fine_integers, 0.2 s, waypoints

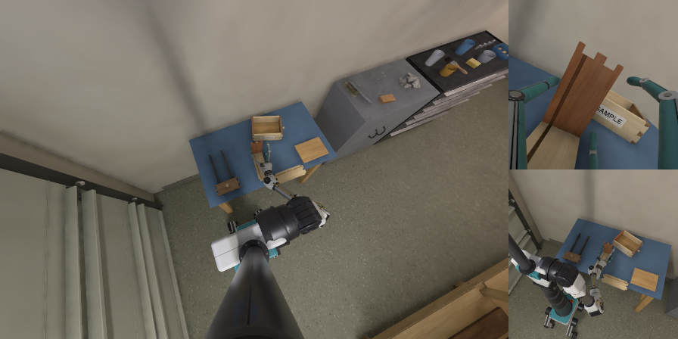R 575 -302 98, 99 -14 -1, -14 -99 -2, 144, tips 0 -79 200, 68 39 200, -68 39 200. Base. Camera 24 -30 1223, 33 -13 -93, -38 -92 0
57470,-30241,9809,21613,-1716,21505,14384,0,-7882,19964,6778,3911,19970,-6754,3880,19976,0,0,0

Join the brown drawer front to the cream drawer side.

56876,-30163,9759,21613,-1715,21505,14438,0,-7858,19963,6749,3925,19960,-6793,3889,19969,-1,-1,0
